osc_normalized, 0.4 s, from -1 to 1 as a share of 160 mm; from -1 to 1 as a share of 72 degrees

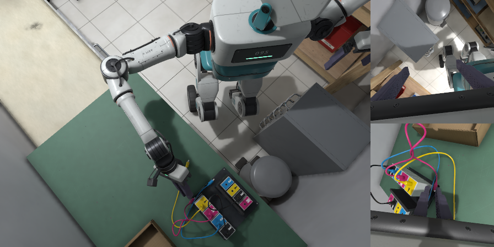R 604 -329 78, 59 30 -75, -41 -68 -60, 16. L 226 297 245, 0 0 -100, 0 -100 0, 128. Base. Camera 582 -334 1038, -25 3 -97, 12 99 0

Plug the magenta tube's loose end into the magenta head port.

[0.101, -0.100, -0.061, 0.002, 0.001, -0.003, 0.75, 0.000, 0.000, 0.000, 0.000, 0.000, 0.000, -1.00, 0.000, 0.000, 0.000]
